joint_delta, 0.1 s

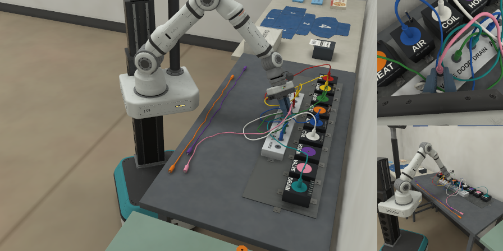R joints -61 36 103 -62 28 98, 447 507 68, 57 17 -81, 28 -96 0, 12. Torso joints 479. Base. Camera 1651 -252 994, -78 21 -59, 26 96 0

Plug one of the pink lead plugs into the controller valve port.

R501514499486493516488 B500500500
